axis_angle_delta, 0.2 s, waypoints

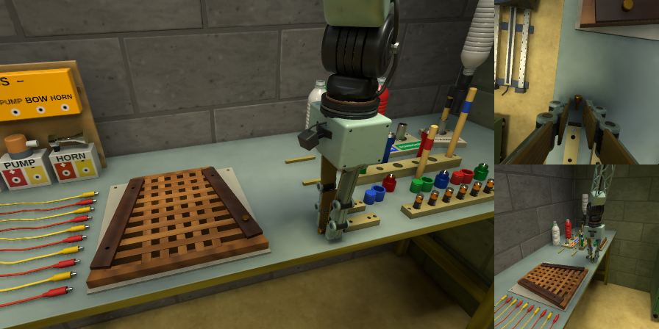R 547 -635 25, 0 0 -100, 100 -1 0, 25. Base. Camera 152 -356 429, 84 -23 -50, -27 -96 -2

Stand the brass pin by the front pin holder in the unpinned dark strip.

position: 0.0 1.5 0.0; rotation: -0.15 0.86 0.49 0.1
base: 0.0 0.0 0.0
